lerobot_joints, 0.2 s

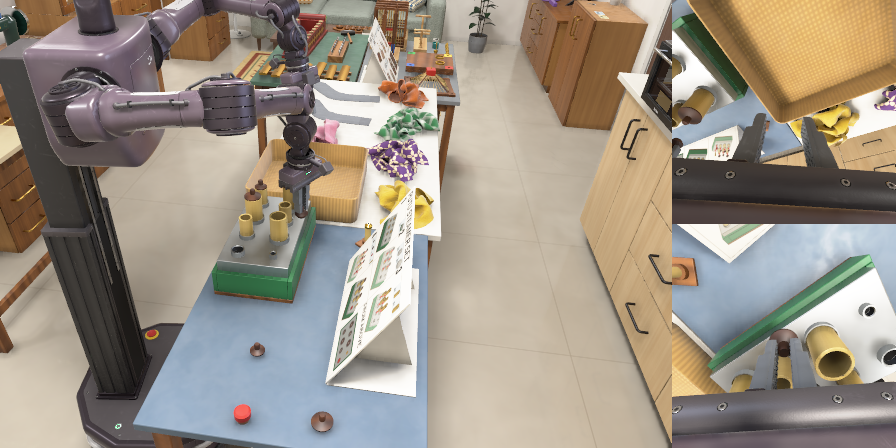R joints 100 14 -111 90 -71 10 25, 480 -25 194, 0 0 -100, -63 -78 0, 12. L joints 122 71 -116 111 -75 11 90, 483 308 306, 20 -17 -96, 66 76 0, 36. Torso joints 800. Base. Camera 537 -1143 937, 2 81 -58, 100 -1 3
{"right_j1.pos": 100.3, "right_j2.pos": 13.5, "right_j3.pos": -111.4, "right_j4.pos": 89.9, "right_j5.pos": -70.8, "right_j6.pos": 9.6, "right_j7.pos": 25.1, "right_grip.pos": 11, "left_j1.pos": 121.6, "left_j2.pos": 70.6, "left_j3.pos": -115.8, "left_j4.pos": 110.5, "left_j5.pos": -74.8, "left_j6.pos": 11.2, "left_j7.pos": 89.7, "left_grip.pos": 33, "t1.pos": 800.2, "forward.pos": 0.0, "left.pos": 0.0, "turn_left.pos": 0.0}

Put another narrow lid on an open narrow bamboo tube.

{"right_j1.pos": 104.7, "right_j2.pos": 10.0, "right_j3.pos": -111.0, "right_j4.pos": 93.8, "right_j5.pos": -70.7, "right_j6.pos": 12.9, "right_j7.pos": 32.2, "right_grip.pos": 7, "left_j1.pos": 121.8, "left_j2.pos": 70.5, "left_j3.pos": -115.6, "left_j4.pos": 110.5, "left_j5.pos": -75.2, "left_j6.pos": 11.4, "left_j7.pos": 89.7, "left_grip.pos": 33, "t1.pos": 797.6, "forward.pos": 0.0, "left.pos": 0.0, "turn_left.pos": 0.0}
